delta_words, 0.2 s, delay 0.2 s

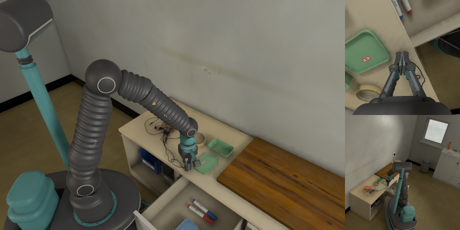R 31 858 731, -1 100 0, -93 -1 -37, 0. Camera 1282, -3 61 79, 100 4 0

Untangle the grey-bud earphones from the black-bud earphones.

R down 1 near 1 tipright 1 open 40
